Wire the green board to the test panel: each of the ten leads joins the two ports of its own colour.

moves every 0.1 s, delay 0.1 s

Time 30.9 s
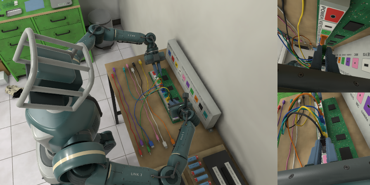C556 R549762417473554580595500532012e530723306 L535761459526557422595500532009e449710491

R500506499516500505500 L500508500
R499507499510500503500 L500507500
R499506500503500501500 L500507500
R500506500 L500507500
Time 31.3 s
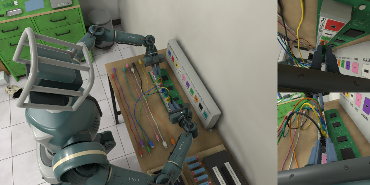C556 R549765416471534589595499532012e524735305 L535764458526557422595500532009e449712490

R500508500 L500509500
R500509500 L500510500
R500510500 L500511500
R500513500 L500514500
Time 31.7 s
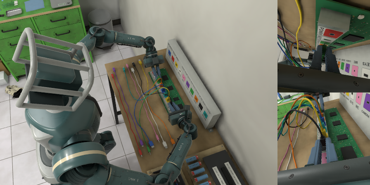C556 R549767416471533590595499532012e523736305 L535767459527557422595500532009e450713490

R500515500 L500514500
R500513500 L500513500
L500512500
R500508500 L500508500
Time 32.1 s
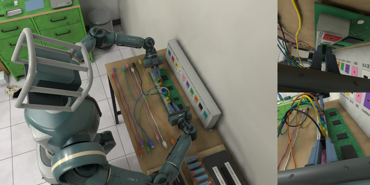C556 R549768416471532590595499531012e523738306 L535768459527556422595500532009e451714489

R500503500 L500504500
R500500500 L500501500
R500498500 L500499500
R500497500 L500498500
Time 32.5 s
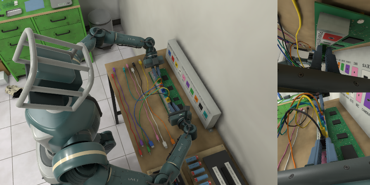C556 R549768416471533590595499531012e523737306 L535768459527557422595500532009e450714490

hold
hold
R500500500500500500500
hold
hold
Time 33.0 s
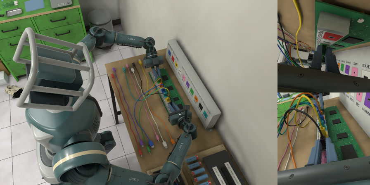C556 R549768416471535589595500532012e524736305 L535768459526558423595500532009e450714490

hold
R500500500500500500510 L500498500499500499510
hold
L499500500500500500500
hold
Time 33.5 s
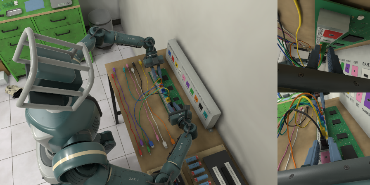C556 R549768416471535589595500532022e524736306 L535767458527557422595499532019e450713490

R500498497 L499499502
R502491490498500499500 L497493507501500501500
R503487484494500498495 L494488511505500502500
R502488483488500496500 L493487512510500503500
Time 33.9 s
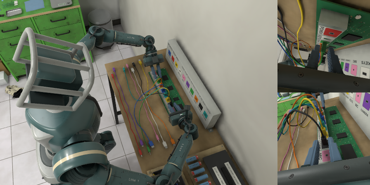C556 R549765413471537588595499532022e524735303 L534765461526559423595500533019e449713490

R500491484484500494500 L492488511513500505503
R499492484483500494500 L491490511515500505500
R497493483482500494500 L490491510515500505500
R496494484482500494500 L489492510515500506500
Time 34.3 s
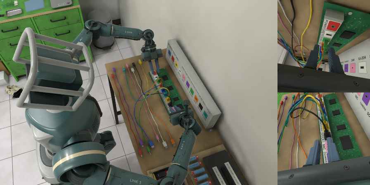C556 R549761406475559577595499532017e529722297 L530760466522574437595499533022e446705493

R495494484483500494500 L487493510515500506500
R494495484483500494500 L487494510515500505500
R493496484482500494500 L486495509515500505500
R492497484482500494500 L485496509515501506500
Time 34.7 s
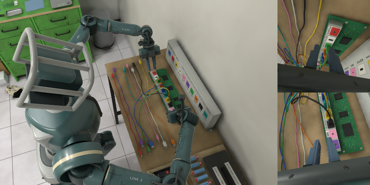C556 R546759399482579558595499532017e532709296 L525757470516588456594499533022e443698494

R491497484483500494500 L485497509515501506500
R490498485483500495500 L485498507515500505500
R489498486482500495500 L485498507515500505500
R489499486482500494500 L484500507515500506500e497490500
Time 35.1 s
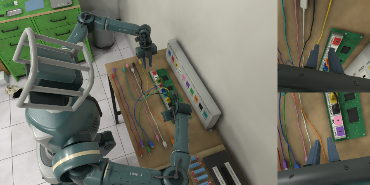C556 R542758392489593535595500532017e533698299 L518756473508597478595499532022e440694495

R489499486483500494500 L484500507515500505500e500489499
R489500485483500494500e500480517 L484501506515500505500e499492499
R490501485482500494500 L484502506515500506500
R489501486482500494500 L484503506515500506500
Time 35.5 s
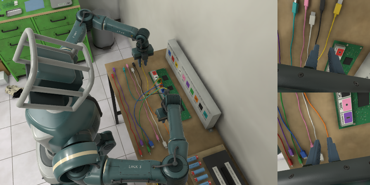C556 R537757385498600508595499532017e533690306 L511756477500600501595499532022e439690495

R489502486483500494500 L484504506515501505500
R490504486483500494500 L485504506515501505500
R490506487483500494500 L485506506515500506500
R490508488483500494500 L486509505515500506500
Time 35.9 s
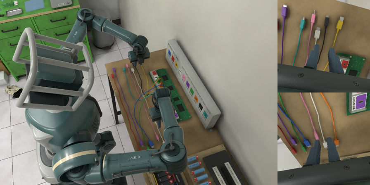C556 R533758380506599485595499532017e533685315 L505758479494597522595499531022e440689494

R491510488482500494500 L488511504515500505500
R493512490482500495500 L490513504515500505500
R494514493484500495500 L492515503514500505500
R496516496486500495500 L495516502511500504500
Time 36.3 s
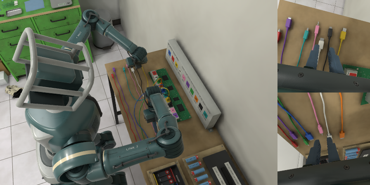C556 R529764374515589456595500532017e531685328 L499763481485587546595500531022e446689493

R498514498490500496500 L498513501508500503500
R499508499 L499507500
R500502499499500500500
R500500500 L500499500500500500500
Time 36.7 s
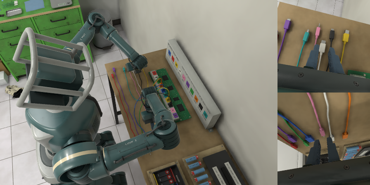C556 R528768373519582446595500532017e529689337 L498768482482582555595500532022e452692490

hold
R500504499 L500504501
R501512496 L498512504
R502518494 L497518507500499500500
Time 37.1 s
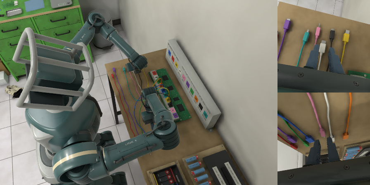C556 R528770373518582446595500532017e529689337 L498769482482582555595500532022e452692490

R502517495 L498517505
R501512498 L500512502e503502499
R500506500 L500506500
R500502500
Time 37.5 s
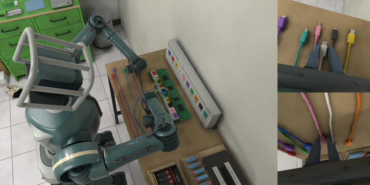C556 R529776371518582446595500532017e529693337 L497775484481582554595500532022e452694490

hold
R500500500500501500483 L500500500500500500477
hold
hold
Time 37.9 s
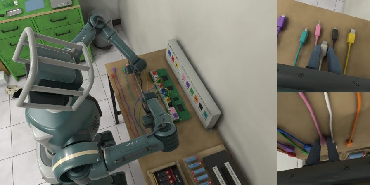C556 R529776371518582445595500531017e529694337 L497775484481582555595500532015e453694490

hold
hold
hold
R500496500501499500500 L500497500499500500500
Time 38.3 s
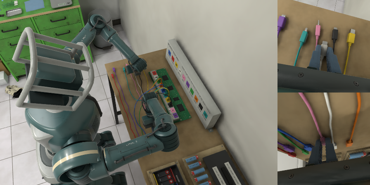C556 R529776371518582445595500531010e529694337 L497775484481582555595500532014e453694490

R501486501503499501500 L501487500497500499500
R502479503507500503500 L503479499493500498500
R502477504512501505500 L504478498487500496500
R504479506516500506500 L506480497484500494500
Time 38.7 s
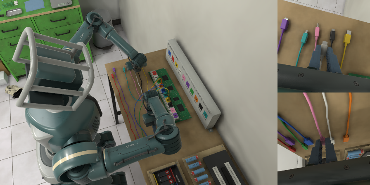C556 R529771372517585450595500532010e530690333 L498770484483585550595500532014e449692492

R506480509517500506500 L508481496483500494500
R507481511518500506500 L510482495482500494500
R508483513518500506500 L512484495482500494500
R509486515518500506500 L514486494482500494500
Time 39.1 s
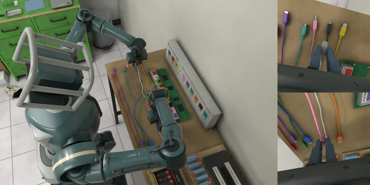C556 R532761376508597478595500532010e532685319 L502761482492597522595500532014e439690495

R509489517517500507500 L516488493482500494500
R510490518517500507500 L517490492483500494500
R511491518518500506500 L517492492483500494500
R511493518518500506500 L518493491482500493500
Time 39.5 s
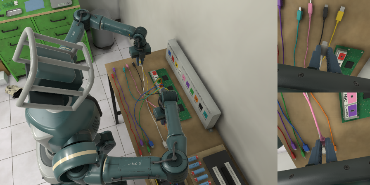C556 R536756384498600504595501532010e533687309 L509755478501600495595501532014e436691495

R512495519518500506500e500511486 L519494491482500493500
R512496520518500506500 L519495492482500494500e505503499
R512496520518500506500 L519496491482500494500
R512497519518500506500 L519497491483500494500
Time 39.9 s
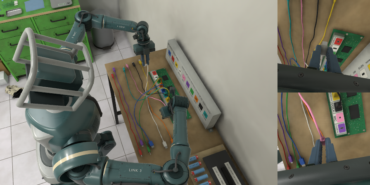C556 R542753392489594531595500532010e533692302 L517753474510594468595500532014e437693495

R511499519518500506500 L519499491483500494500
R511500520518500506500 L519501491482499494500
R512502520518500506500 L519503491482499494500
R511505519518500506500 L518505491482500493500
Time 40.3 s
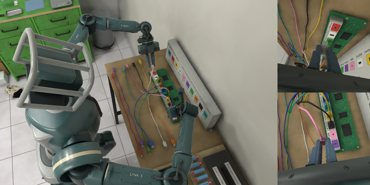C556 R547753401481581556595500532010e533702299 L526753470518581444595501532014e441697494

R510510517518500507500 L516509492483500493500
R508514514516500506500 L513514494484500494500
R505517510513500504500 L509517496487500496500
R503515505509501503500 L505515498491500497500
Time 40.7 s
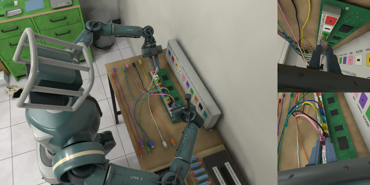C556 R551758408475562574595500532010e531716300 L532757467525562425595500532014e447706492

R501508502 L502508499
R500502501501500500500
hold
hold
R499504499500499500500 L497506500
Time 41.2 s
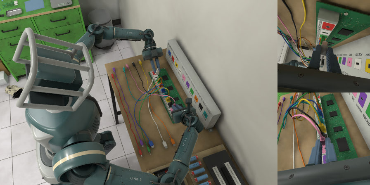C556 R552761409474557578595500531010e529722301 L533761467526557422595500532014e449710491

R497507498501499500500 L495512499499500500500
R498508499 L497512500
R500507499 L500508500
R500507500 L500506500
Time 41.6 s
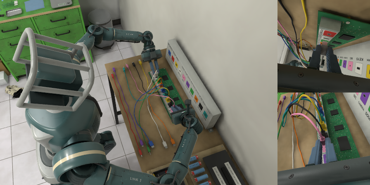C556 R551763408474556578595500532010e529723300 L532764467526557422595500532014e448712491

R500507500 L500507500
R500508500 L500509500
R500509500 L500511500
R500510500 L499514500
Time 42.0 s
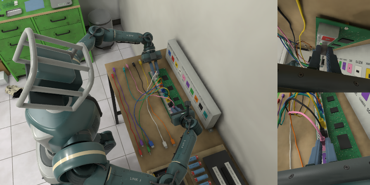C556 R551766408474556578595500532010e528725301 L532767467526556422595500532014e449713490

R500512500 L499517499
R500514500 L499514499501500501500
R500516500 L499513499
R500514500 L499509499
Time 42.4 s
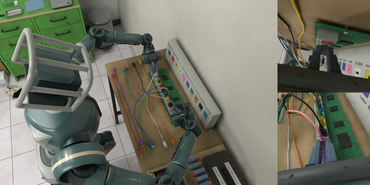C556 R551769408474555579595499532010e528727302 L532768467527555421595499532014e450714490

R500512500 L499504499
R500508500 L500501499
R500504500 L500499499e500494501
R500501500
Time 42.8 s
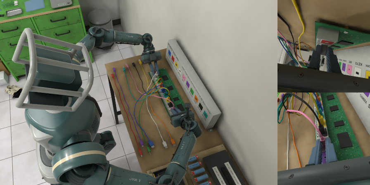C556 R551769408473555579595500532010e528727301 L532768467527556422595500532014e449714490

R500498500
L499498500
hold
hold
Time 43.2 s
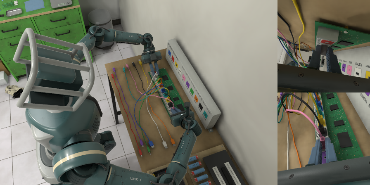C556 R551769408473557578595500532010e528726301 L532768467526557422595500532014e449713490

L500499500500500500500
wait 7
R500498500500500500510 L500500500500500500510
R500498500500500500509
hold
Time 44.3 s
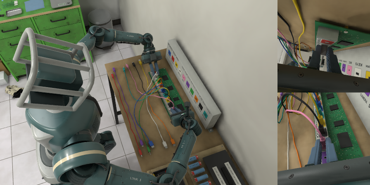C556 R551768409474557578595500532016e528726302 L532768467526557422595500532016e449713490

hold
R500500497 L498499501
R500492491498500499500 L494491506502500501500
R500485485494500498500 L490484512505500502492
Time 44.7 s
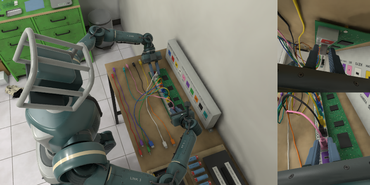C556 R551768408474557578595500532019e528725301 L532768467526557422595500532024e449712490

R497484481489500496500 L485482513511500503500
R494485480485500494500 L480484512516500505500
R489487479482500494500 L476487509518500506500
R486489479482500494500 L474490507518500506500
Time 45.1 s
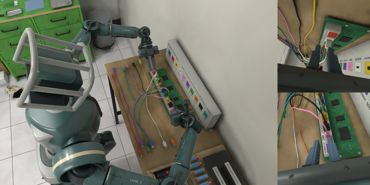C556 R550761400477570568595499532019e530715295 L526761472523570432595500532016e442705494

R484492480482500494500 L472492504518500507500
R482494481482500494500 L472494502517500507500
R480496482482500494500 L472496501517501506500
R479497482482500494500 L471497500518501506500
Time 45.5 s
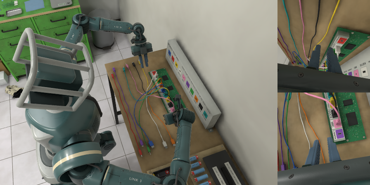C556 R544758392484585549595500532019e532702294 L515757474517586451595500532016e431698497

R479498483482500494500 L471498500518500507500
R478499484482500494500 L471499499517500507500
R478500484482500494500 L471501498517500506500
R478501484482500494500e501482520 L471501498518500506500
